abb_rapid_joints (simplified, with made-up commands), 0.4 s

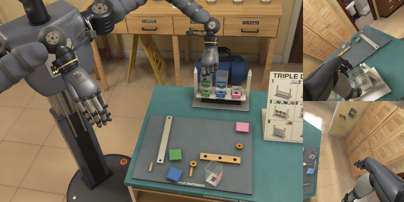R joints 112 30 -79 112 -101 98 -100, 484 -58 505, 0 0 -100, 100 0 0, 96, tips 15 -12 123, 21 106 124, 4 106 125, -13 107 122, -28 104 102. L joints 74 100 -105 87 138 -53 -93, 336 554 169, -1 2 -100, -60 80 2, 38, tips 14 -10 124, 14 -82 125, 6 -44 66, -10 -42 58, -22 -41 52. Torso joints 894. Base. Camera 1115 -274 1123, -60 39 -70, 63 77 -12
T_ROB_R: MoveAbsJ [111.8,30.1,-79.3,111.9,-101.1,97.5,-100.1], v10, fine, tool0;
T_ROB_R: g_MoveTo 96.0;
T_ROB_R: Set_thumb [14.9,-12.0,123.1];
T_ROB_R: Set_index [21.1,105.6,124.2];
T_ROB_R: Set_middle [3.9,106.3,125.3];
T_ROB_R: Set_ring [-12.5,106.7,121.6];
T_ROB_R: Set_little [-28.2,104.4,102.2];
T_ROB_L: MoveAbsJ [74.1,100.0,-104.6,86.6,138.0,-53.4,-92.8], v10, fine, tool0;
T_ROB_L: g_MoveTo 37.8;
T_ROB_L: Set_thumb [13.6,-10.1,124.4];
T_ROB_L: Set_index [14.5,-81.7,125.2];
T_ROB_L: Set_middle [6.3,-44.1,65.9];
T_ROB_L: Set_ring [-10.2,-41.8,57.6];
T_ROB_L: Set_little [-22.1,-41.0,51.9];
Set_torso [893.6];
Set_base [0.0,0.0,0.0];

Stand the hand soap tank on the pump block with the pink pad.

T_ROB_R: MoveAbsJ [112.0,30.0,-79.2,111.8,-100.9,97.6,-100.2], v10, fine, tool0;
T_ROB_L: MoveAbsJ [76.5,102.3,-102.2,88.6,134.4,-56.8,-88.6], v60, fine, tool0;
T_ROB_L: g_MoveTo 38.3;
T_ROB_L: Set_thumb [14.5,-10.3,124.3];
T_ROB_L: Set_index [14.5,-82.9,125.3];
T_ROB_L: Set_middle [6.3,-43.6,73.9];
T_ROB_L: Set_ring [-10.2,-41.8,63.4];
T_ROB_L: Set_little [-21.5,-39.8,57.6];
Set_torso [891.9];
